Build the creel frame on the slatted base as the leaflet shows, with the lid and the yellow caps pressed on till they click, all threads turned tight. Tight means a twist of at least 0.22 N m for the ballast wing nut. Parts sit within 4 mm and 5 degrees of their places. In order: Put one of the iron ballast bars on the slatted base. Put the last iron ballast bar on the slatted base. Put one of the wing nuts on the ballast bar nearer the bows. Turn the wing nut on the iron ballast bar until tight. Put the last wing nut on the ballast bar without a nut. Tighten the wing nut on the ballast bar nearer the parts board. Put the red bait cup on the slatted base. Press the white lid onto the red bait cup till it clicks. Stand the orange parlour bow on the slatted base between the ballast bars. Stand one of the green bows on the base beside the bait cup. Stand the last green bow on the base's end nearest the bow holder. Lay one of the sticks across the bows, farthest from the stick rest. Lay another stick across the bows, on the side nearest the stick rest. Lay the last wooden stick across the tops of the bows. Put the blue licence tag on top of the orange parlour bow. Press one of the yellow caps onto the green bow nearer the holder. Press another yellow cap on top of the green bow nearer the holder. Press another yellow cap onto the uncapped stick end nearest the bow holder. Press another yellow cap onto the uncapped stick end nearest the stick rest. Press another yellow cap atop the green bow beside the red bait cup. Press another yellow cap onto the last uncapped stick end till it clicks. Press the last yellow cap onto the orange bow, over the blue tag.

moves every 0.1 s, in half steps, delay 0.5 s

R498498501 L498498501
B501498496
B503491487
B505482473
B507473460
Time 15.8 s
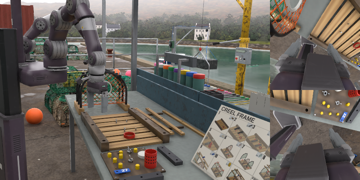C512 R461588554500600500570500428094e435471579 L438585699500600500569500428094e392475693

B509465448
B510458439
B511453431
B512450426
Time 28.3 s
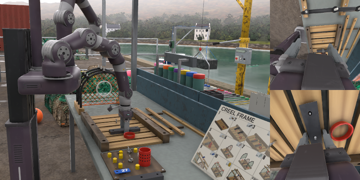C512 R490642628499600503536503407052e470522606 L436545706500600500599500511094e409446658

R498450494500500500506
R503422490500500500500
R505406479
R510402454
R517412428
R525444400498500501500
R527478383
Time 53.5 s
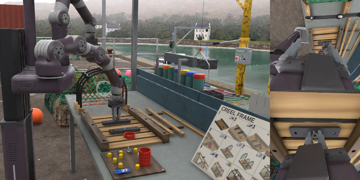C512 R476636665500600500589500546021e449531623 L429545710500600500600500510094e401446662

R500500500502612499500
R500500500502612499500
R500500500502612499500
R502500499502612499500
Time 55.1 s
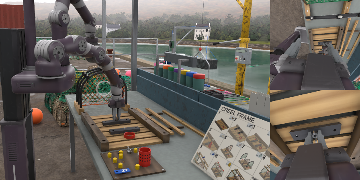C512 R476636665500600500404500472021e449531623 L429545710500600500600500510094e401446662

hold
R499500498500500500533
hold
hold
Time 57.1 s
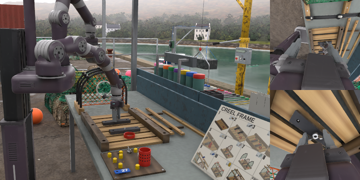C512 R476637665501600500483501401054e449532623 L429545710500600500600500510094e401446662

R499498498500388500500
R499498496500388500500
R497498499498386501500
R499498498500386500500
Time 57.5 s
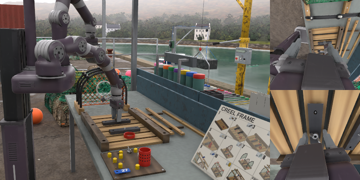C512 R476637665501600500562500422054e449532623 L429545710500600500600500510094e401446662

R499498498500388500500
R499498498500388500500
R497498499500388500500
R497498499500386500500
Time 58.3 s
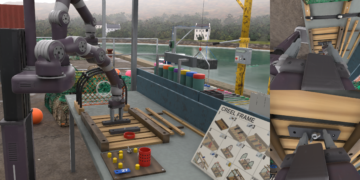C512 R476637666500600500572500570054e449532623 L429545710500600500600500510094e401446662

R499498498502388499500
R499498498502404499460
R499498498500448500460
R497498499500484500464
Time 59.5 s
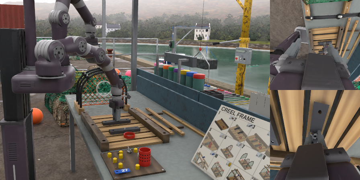C512 R476637665500600500436500577020e449532623 L429545710500600500600500510094e401446662

R497498499500612500500
R498498501502612499500
R498498501502612499500
R498498501500614500500
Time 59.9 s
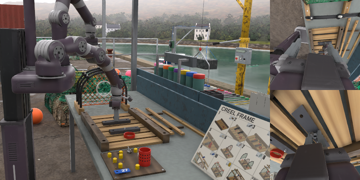C512 R476637665500600500512500599020e449532623 L429545710500600500600500510094e401446662

R498498501499614498500
R500498500501612497500
R501498502502612499500
R501498502502612499500
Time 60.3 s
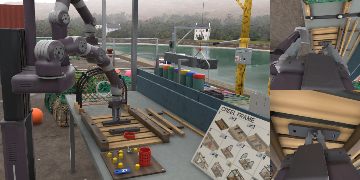C512 R476637665500600500581500558020e449532623 L429545710500600500600500510094e401446662

R501498502501614497500
R501498502501614497500
R501498502501614497500
R502498499501612497500
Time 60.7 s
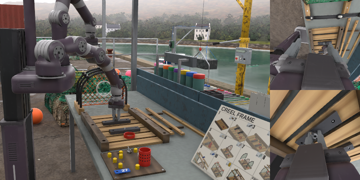C512 R476637665500600500598500478019e449532623 L429545710500600500600500510094e401446662

R502498499501612497500
R502498499499612498500
R502498499499614498500
R502498499501614497500
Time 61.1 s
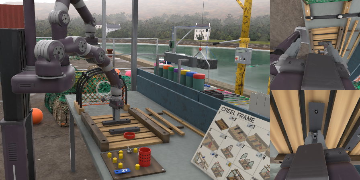C512 R475637665500600500549500413019e449532623 L429545710500600500600500510094e401446662

R502498499501612497500
R501498497499612498500
R501498497499614498500
R501498497499614498500
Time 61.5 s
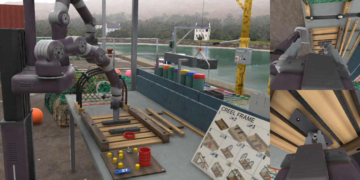C512 R475637665500600500468500405019e449532623 L429545710500600500600500510094e401446662

R501498497499612498500
R501498497499594498500
R499498498499554498500
hold
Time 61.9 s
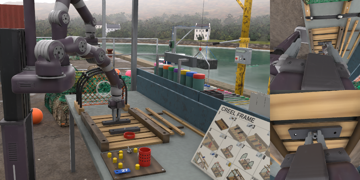C512 R476638666500600500408500461019e449532623 L429545710500600500600500510094e401446662

hold
R499498498500500500534
hold
R499498496
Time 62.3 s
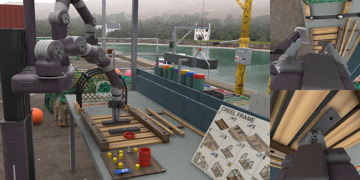C512 R476638666500600500405500532019e449532623 L429545710500600500600500510094e401446662

hold
R499498498499496498500
R497496499499462498500
R497494499500418500500
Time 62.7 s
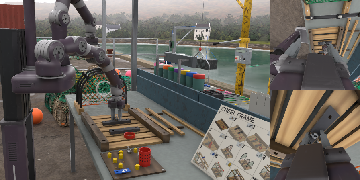C512 R476638666500600501406500535051e449532623 L429545710500600500600500510094e401446662

R499496496500394500500
R499498496500388500500
R499498498500386500500
R497498499500388500500
R497498499498388501500
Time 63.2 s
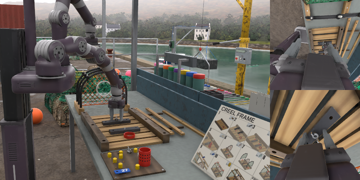C512 R476637666501600500403501524053e449532623 L429545710500600500600500510094e401446662

R499498498498386501500
R499498498500386500500
R499498496500388500500
R499498496500386500500
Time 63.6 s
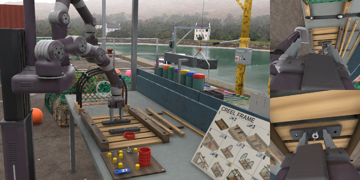C512 R476637665501600500416501446053e449531623 L429545710500600500600500510094e401446662

R497498499500386500500
R497498499500386500500
R499498498498386501500
R499498498498388501500
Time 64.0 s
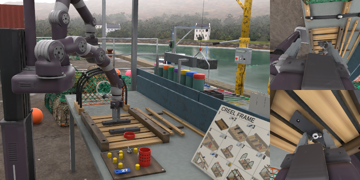C512 R476637666501600500483500401053e449532623 L429545710500600500600500510094e401446662

R499498498500388500500
R499498498500388500500
R499498496500388500500
R497498497500386500500
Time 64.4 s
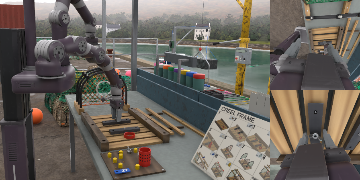C512 R476637665501600501563500422053e449531623 L429545710500600500600500510094e401446662

R497498499500388500500
R497498499500386500500
R499498498500386500500
R499498498500388500500
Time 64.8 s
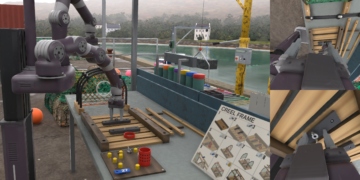C512 R476637665501600500600499494053e449532623 L429545710500600500600500510094e401446662

R499498498500388500500
R499498498500388500500
R499498498500388500500
R497498499500388500500
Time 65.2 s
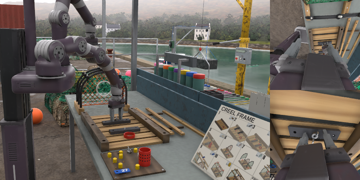C512 R476637665500600500571500571053e449532623 L429545710500600500600500510094e401446662

R497498499500390500460
R499498498502424499460
R499498498502468499490
R497500497500494500490
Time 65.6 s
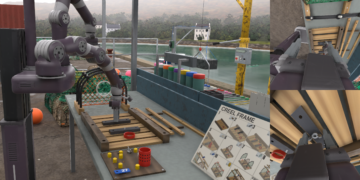C512 R476637665500600500495500600053e449532623 L429545710500600500600500510094e401446662

R497498499500502500472
R499498498500502500500
R499498498500504500500
R499498498500538500500
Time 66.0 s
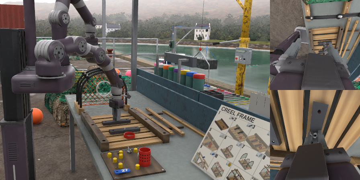C512 R476637666501600500430500571020e449531623 L429545710500600500600500510094e401446662

R499498498500582500500
R499498498500606500500
R499498498500612500500
R499498498500612500500
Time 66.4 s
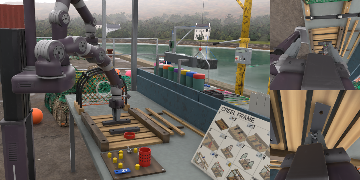C512 R476637665501600500428500569019e449532623 L429545710500600500600500510094e401446662

R499498498502612499500
R499498498502612499500
R500498500500614500500
R500498500500614500500
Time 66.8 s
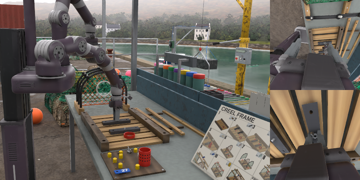C512 R476637665500600500470500595019e449532623 L429545710500600500600500510094e401446662

R500498500499612498500
R500498500499612498500
R500498500502614499500
R500498500502614499500
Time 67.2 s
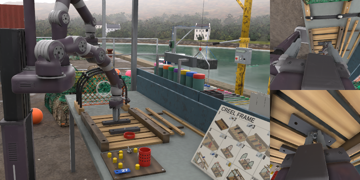C512 R476637665500600500550500586019e449532623 L429545710500600500600500510094e401446662

R500498500502614499500
R500498500501614497500
R500498500501612497500
R500498500502612499500
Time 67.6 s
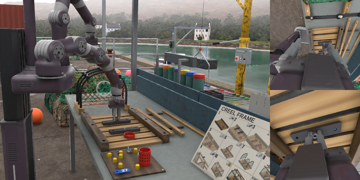C512 R476637665500600500598500520019e449532623 L429545710500600500600500510094e401446662

R500496500500612500500
R500496500500614500500
R500496500502614499500
R500496500501612497500
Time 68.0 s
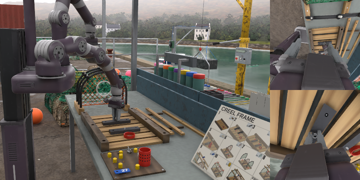C512 R476637665500600500580500440019e449532623 L429545710500600500600500510094e401446662

R500496500499612498500
R500496500502612499500
R499496498502614499500
R499496498501614497500
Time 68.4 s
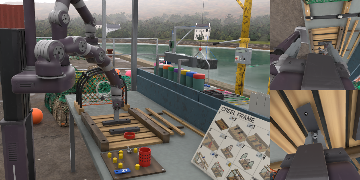C512 R476637665500600500509500400019e449532623 L429545710500600500600500510094e401446662

R499496498499614498500
R499496498499612498500
R499496498501610497500
R499496498501576497500
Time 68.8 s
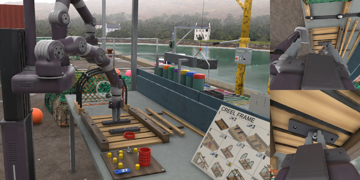C512 R476637665500600500433500426019e449532623 L429545710500600500600500510094e401446662

R499496498500532500500
hold
hold
hold
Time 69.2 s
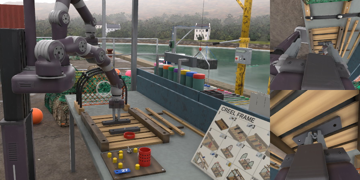C512 R476637665500600500400500500019e449532623 L429545710500600500600500510094e401446662

hold
R499496498500500500535
hold
hold
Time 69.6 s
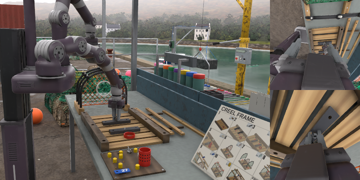C512 R476637665500600500406500534019e449532623 L429545710500600500600500510094e401446662

hold
R497500497500482500500
R497498499500440500500
R497496499500404500500
R499496498500390500500
R499498496500386500500
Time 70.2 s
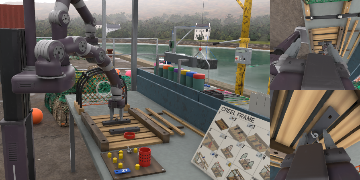C512 R476637665500600500406500534054e449532623 L429545710500600500600500510094e401446662

R499498496500386500500
R497498499500386500500
R497498499500388500500
R499498498500388500500
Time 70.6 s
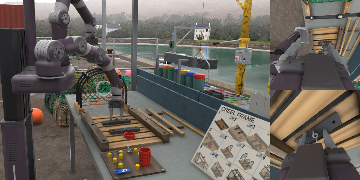C512 R476637666500600500400500496054e449532623 L429545710500600500600500510094e401446662

R499498498500388500500
R499498498500386500500
R499498496500386500500
R499498496500388500500
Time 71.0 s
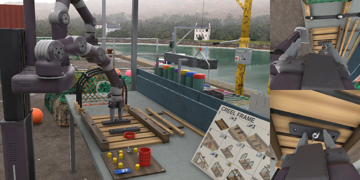C512 R476637665501600500437500423054e449531623 L429545710500600500600500510094e401446662

R497498499500388500500
R497498499500388500500
R499498498500388500500
R499498498500388500500
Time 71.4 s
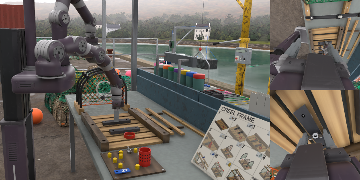C512 R476637666501600500515500401054e449531623 L429545710500600500600500510094e401446662

R499498498499386498500
R499498498499386498500
R497498499500386500500
R497498499498388501500
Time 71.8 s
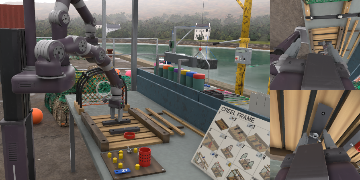C512 R476637665500600501584500445054e449531623 L429545710500600500600500510094e401446662

R499498498500388500500
R499498498500388500500
R499498496500388500500
R497498497500388500500
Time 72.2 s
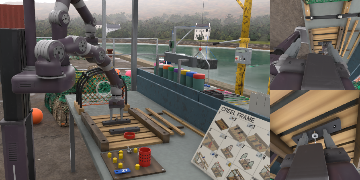C512 R476637665501600500597499526054e449531623 L429545710500600500600500510094e401446662

R499498498500386500500
R499498498500386500500
R499498498500388500500
R497498499500406500460
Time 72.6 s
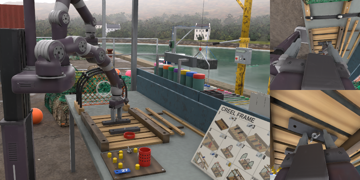C512 R476637666500600500546500589054e449532623 L429545710500600500600500510094e401446662

R497498499502448499460
R499498498502484499460
R499498498500498500490
R499498498500518500490
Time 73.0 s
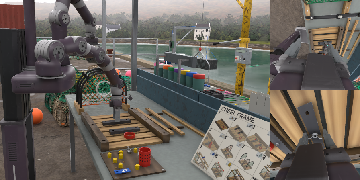C512 R476637665500600500465500594054e449532623 L429545710500600500600500510094e401446662

R499498498500560500490
R499498498500598500500
R497498499500612500500
R497498499500612500500
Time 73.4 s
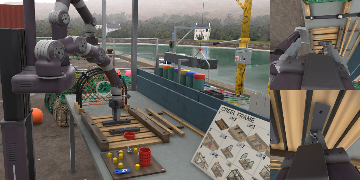C512 R476637665501600500428500569020e449531623 L429545710500600500600500510094e401446662

R497498499500612500500
R497498499500614500500
R497498499499614498500
R497498499499614498500
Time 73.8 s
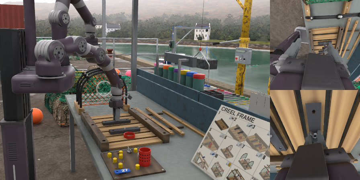C512 R476637665500600500460500592020e449532623 L429545710500600500600500510094e401446662

R499498498502612499500
R499498498502612499500
R500498500502614499500
R500498500500614500500
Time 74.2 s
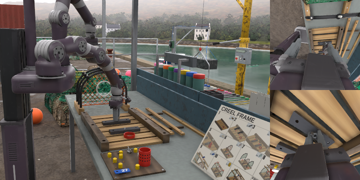C512 R476637665500600500542500591020e449532623 L429545710500600500600500510094e401446662

R500496500500614500500
R500496500502612499500
R500496500501614497500
R500496500501614497500
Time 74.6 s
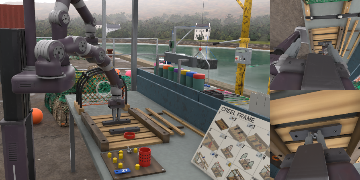C512 R476637665501600500595499530020e449532623 L429545710500600500600500510094e401446662

R500498500502612499500
R500498500502614499500
R500496500502614499500
R499496498502612499500
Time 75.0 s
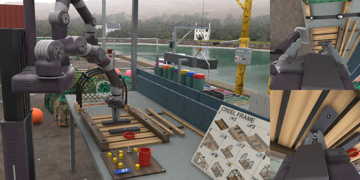C512 R476637665500600500586500449020e449532623 L429545710500600500600500510094e401446662

R499496498502612499500
R499496498502612499500
R499496498502614499500
R499496498501614497500
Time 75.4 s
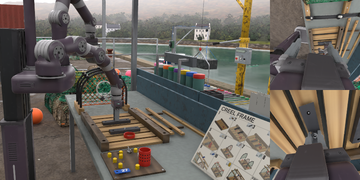C512 R476637665501600500520500402020e449532623 L429545710500600500600500510094e401446662

R499496498499614498500
R499496498500614500500
R499496498502612499500
R499496498502596499500
